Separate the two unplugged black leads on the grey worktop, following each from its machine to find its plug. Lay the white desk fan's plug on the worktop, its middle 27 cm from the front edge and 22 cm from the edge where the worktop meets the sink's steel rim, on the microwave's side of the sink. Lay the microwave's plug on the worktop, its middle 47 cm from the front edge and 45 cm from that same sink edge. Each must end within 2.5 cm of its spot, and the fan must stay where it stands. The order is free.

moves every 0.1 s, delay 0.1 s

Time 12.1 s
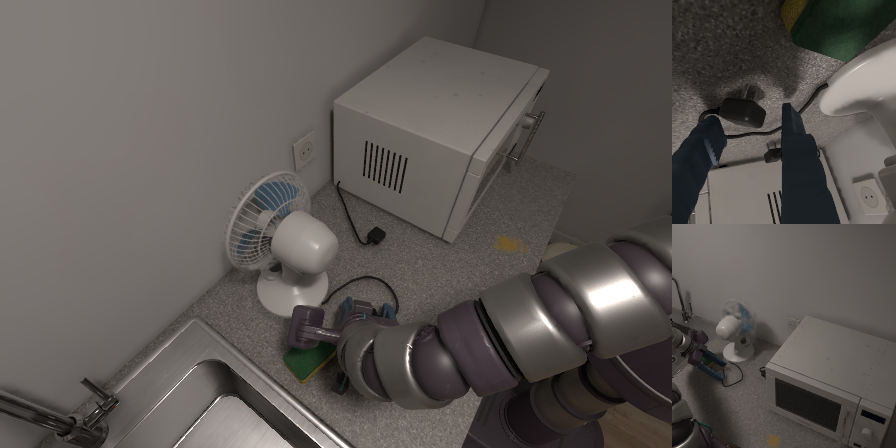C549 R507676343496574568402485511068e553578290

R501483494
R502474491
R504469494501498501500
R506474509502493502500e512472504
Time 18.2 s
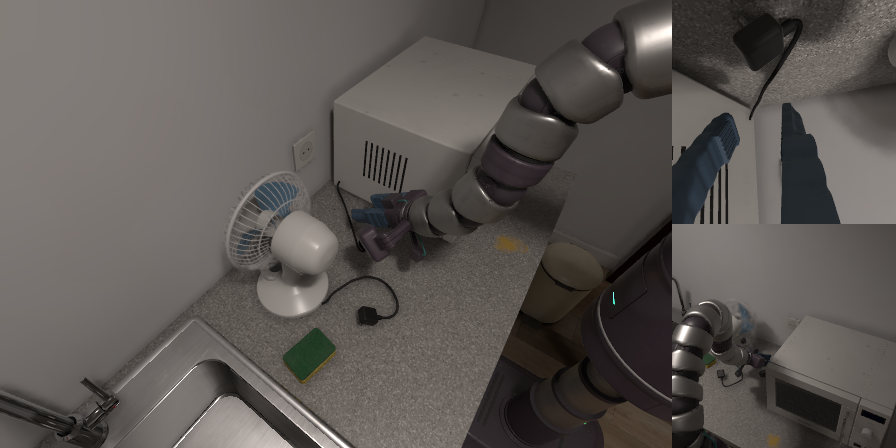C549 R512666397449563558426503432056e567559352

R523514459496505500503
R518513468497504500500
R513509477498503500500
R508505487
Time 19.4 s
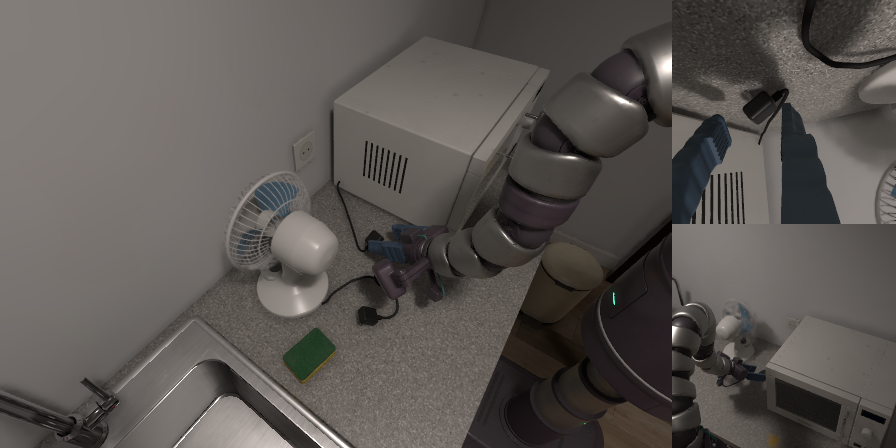C549 R521674381453567558422500437063e567562338

R490514516500500500500
R491511514
R495507510500500500490
R499502506
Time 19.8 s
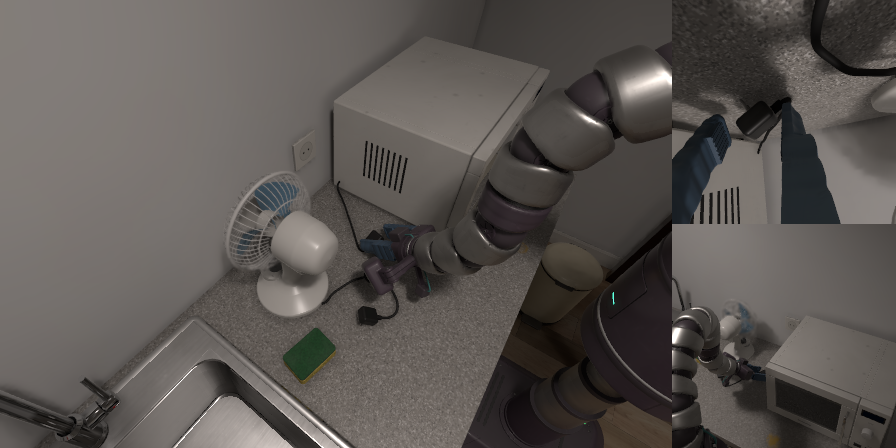C549 R517680387454567558422500438063e564568340

R502499504
hold
hold
hold
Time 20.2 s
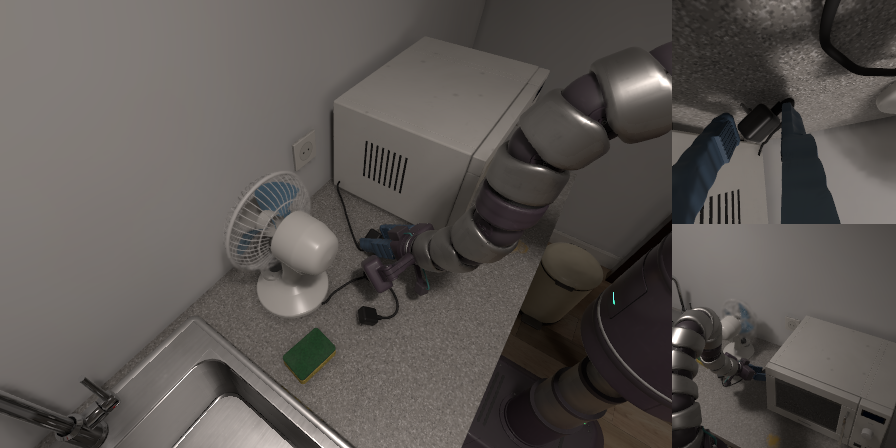C549 R517680388454567558422500438053e564569342

R502498501500500501469
hold
R501498501500500500500
hold
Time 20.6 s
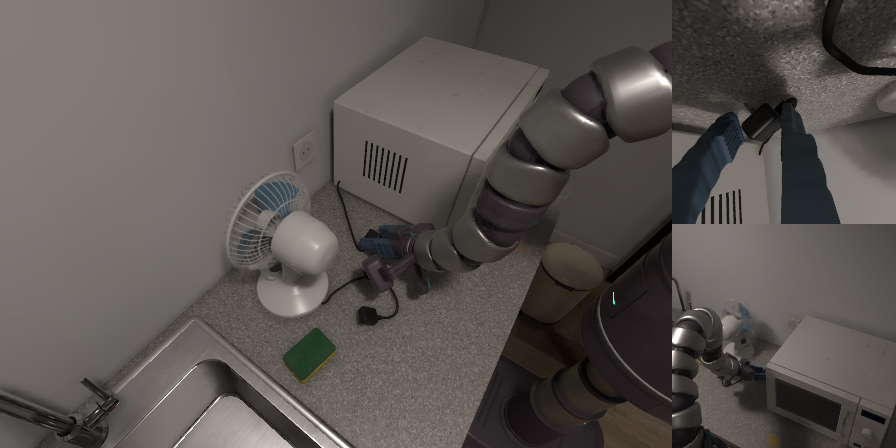C549 R517680388454567558422500438048e565569342

R501498500
hold
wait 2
R501493502
R500488505501499500500
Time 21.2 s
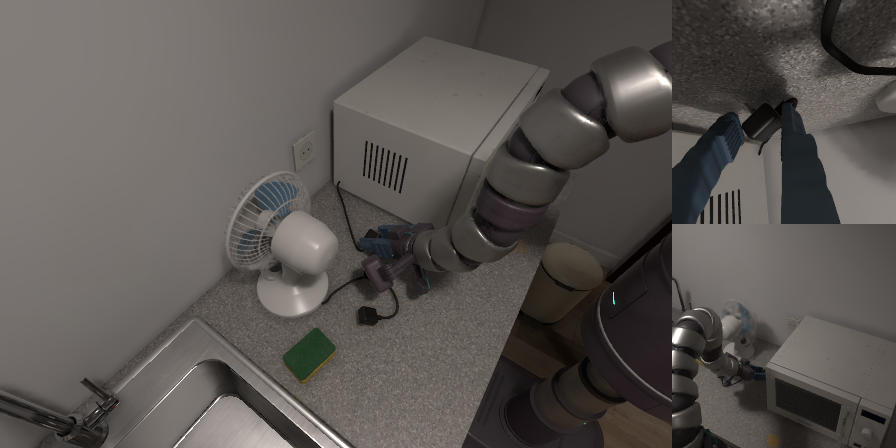C549 R517680388454567558422500438047e564569342

R496488517502497500500
R492490529502495501500
R488492537503494501500
R485493537504494501500
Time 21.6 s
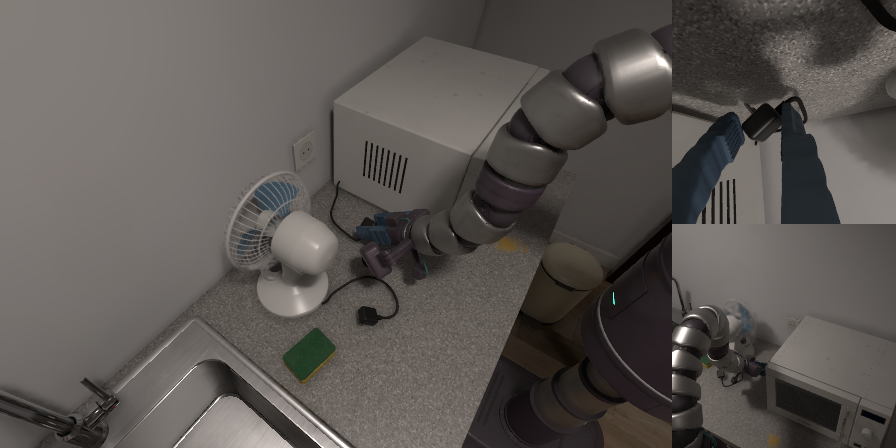C549 R514676397450565557425501433047e566567349

R480494535504494502500
R477495534504494502500
R475496531504493501500
R472497527503493502500
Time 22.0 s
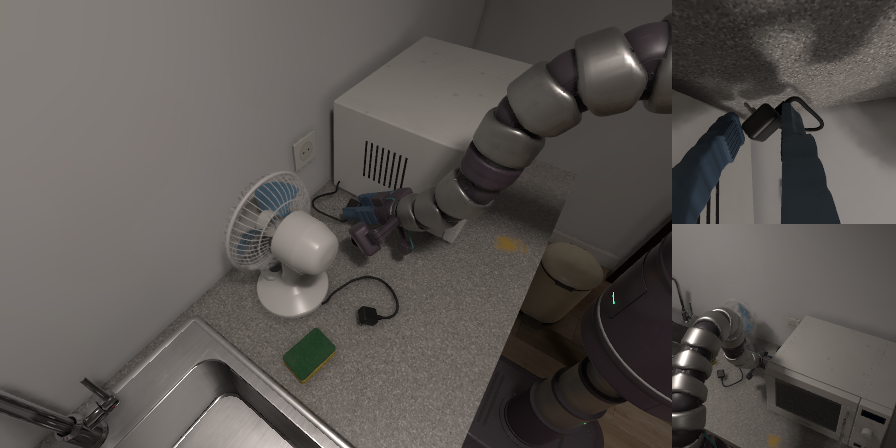C549 R505675412445562556432505427047e565569360

R470498524503493502500
R469500522504494502500
R475500515503495502500
R482498511502497502500
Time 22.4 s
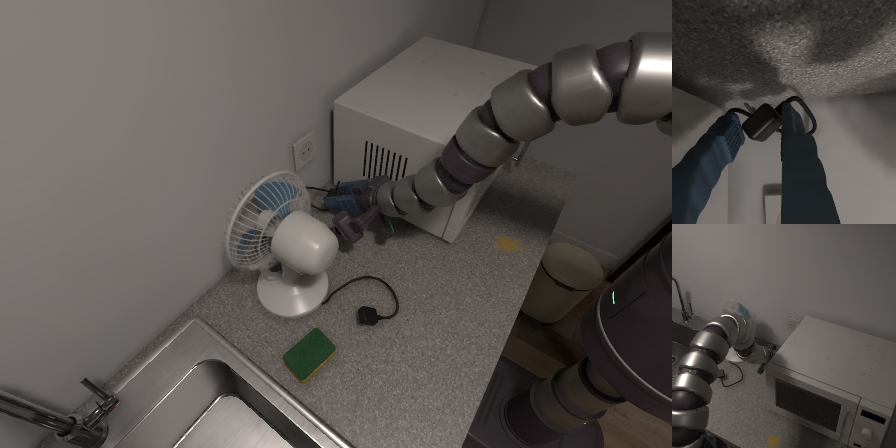C549 R491676421439559553439507421047e563575368

R492498506501498501500
hold
hold
R509497494498501500500
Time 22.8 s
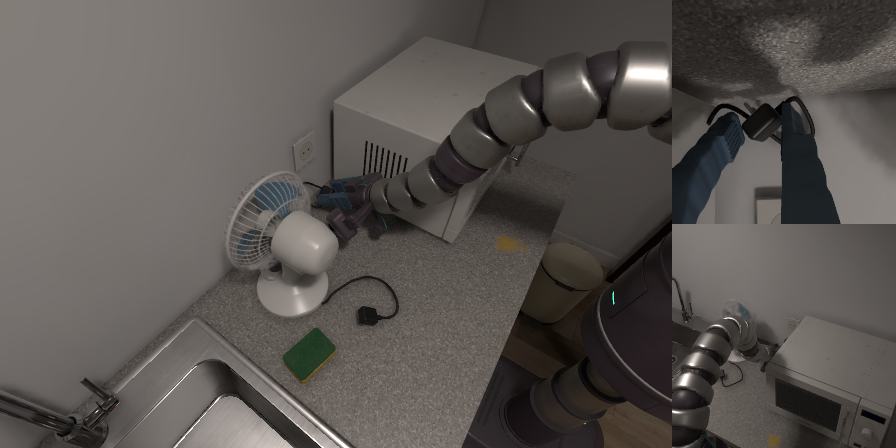C549 R488676424437557552441507420047e562578370

R518498487496501499500
R528501480493501498500
R533502476491501498500
R534503475491500498500
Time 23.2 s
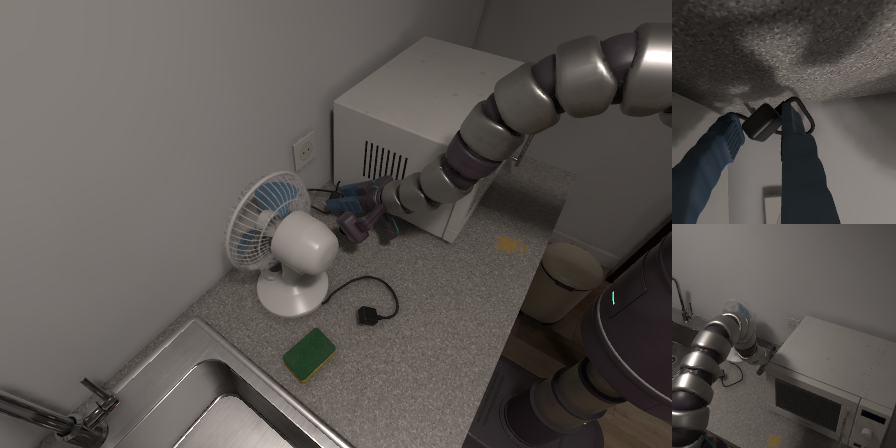C549 R498676416438563547440501420047e566571370

R530506478493500498500
R518508487495501499500e508500504
R506505496
R502503499
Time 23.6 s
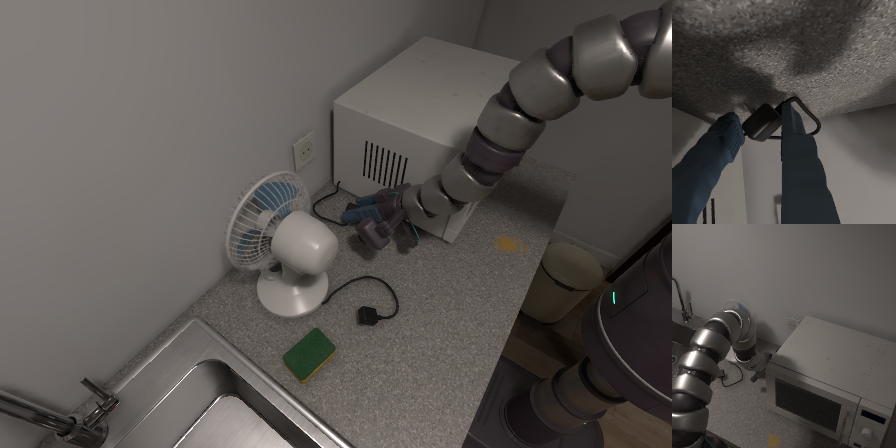C549 R506679409439567543440496420047e569569371

R501499499500500500521
R498498496
R496498493
R497498494
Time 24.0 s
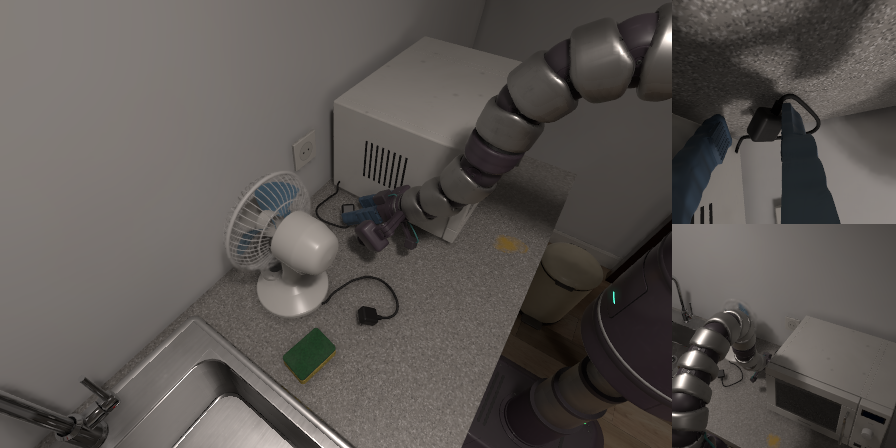C549 R505680409439567543440496420068e569570371

hold
hold
hold
hold
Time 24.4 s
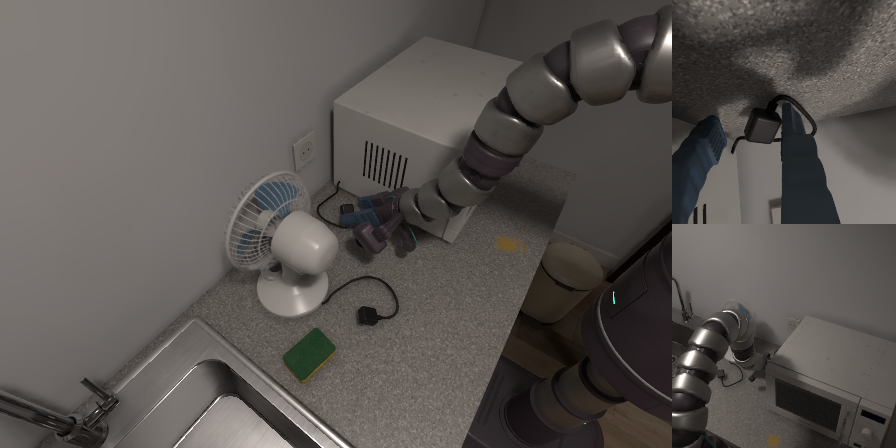C549 R504680407439567543440496420068e568570369

hold
R504492498
R507485496
R509478494
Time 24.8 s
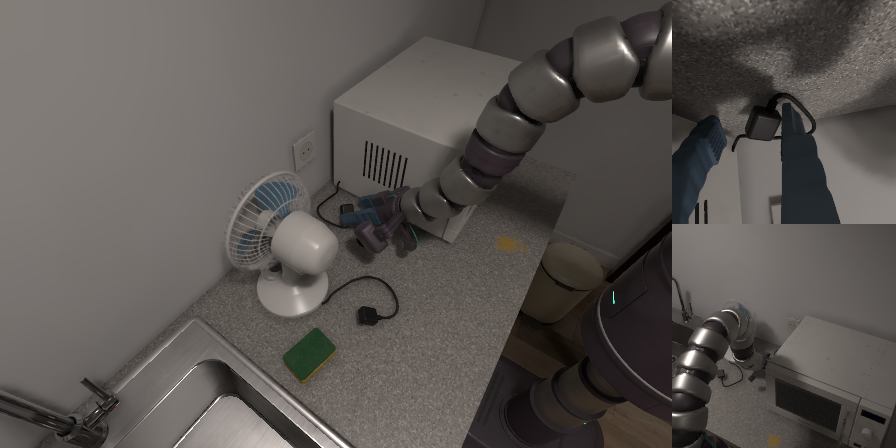C549 R505678407439567543440496420068e569569369

R511476492
R513474488
R513473483
R515476475500500499500
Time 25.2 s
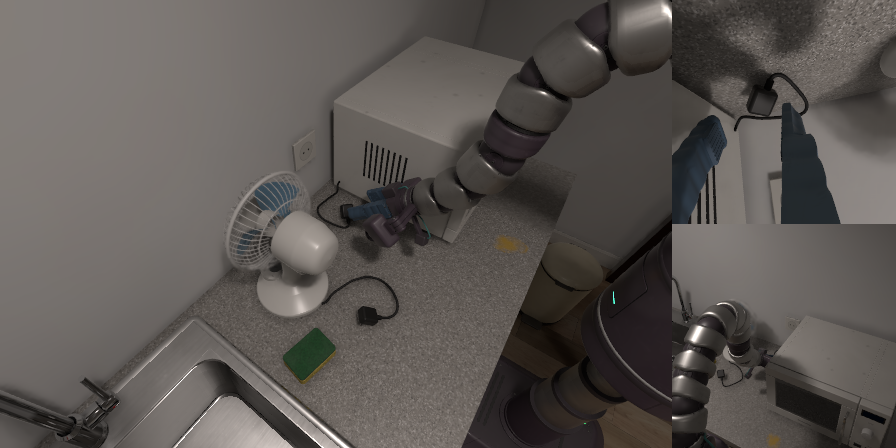C549 R510667402439567543440496420068e572559367

R515478470e508479481
R513483473
R509488481
R504493491
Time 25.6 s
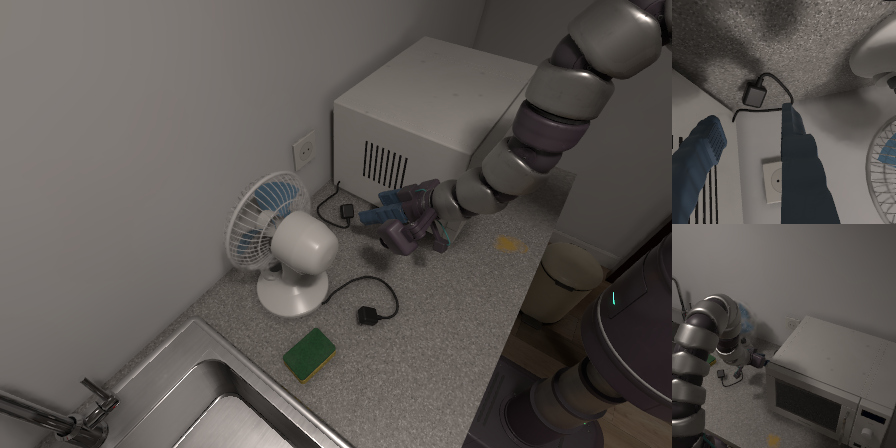C549 R515659391439567543440496420068e576549360

R503498496
hold
hold
hold
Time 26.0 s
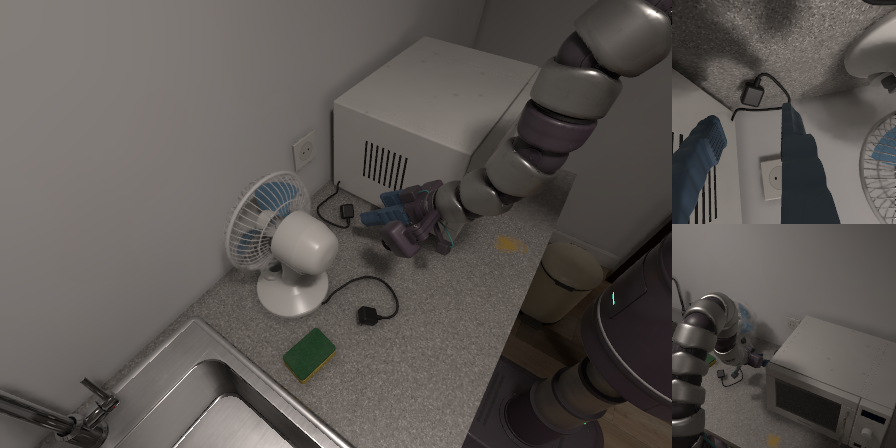C549 R516659390439567543440496420068e576548358

hold
hold
hold
hold
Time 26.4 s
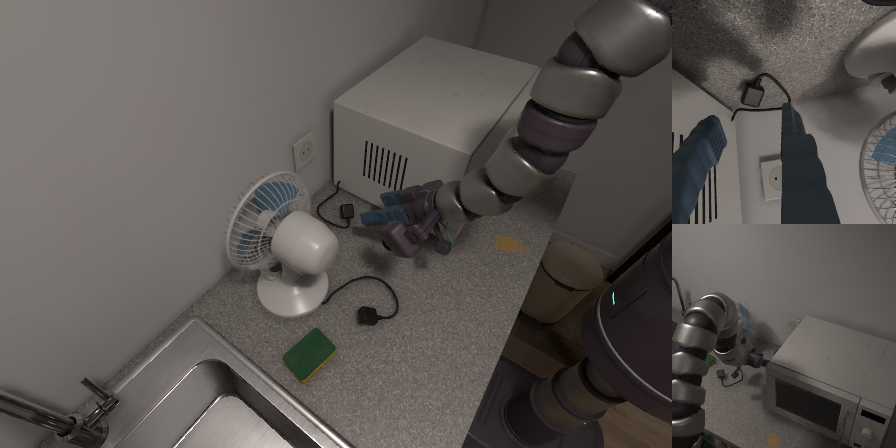C549 R516659390440567543440496420068e576548358

hold
hold
hold
hold
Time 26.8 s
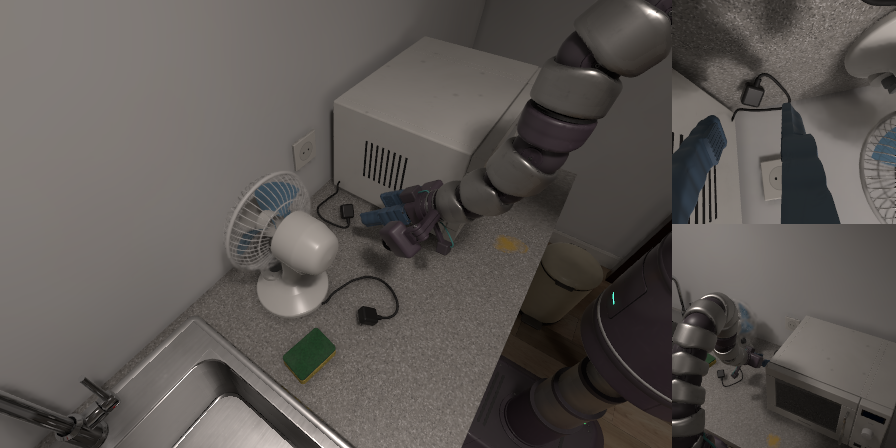C549 R516659390440567543440496420068e576548358

done
